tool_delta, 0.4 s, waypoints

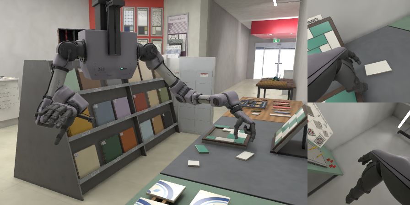R -312 242 772, -23 61 -76, 25 -72 -65, 96, tips 15 -12 123, 26 105 124, 5 106 125, -16 106 122, -40 102 103. L 455 395 1195, -16 95 -26, -86 -1 50, 40, tips 15 -9 124, 24 -83 126, 5 -44 74, -11 -40 66, -27 -38 59. Base. Camera 467, 0 18 98, 100 -1 0

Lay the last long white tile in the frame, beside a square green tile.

R500500500 L533473526489534506499t500500500i500500500m500500499r500500499l500500500 B500500500
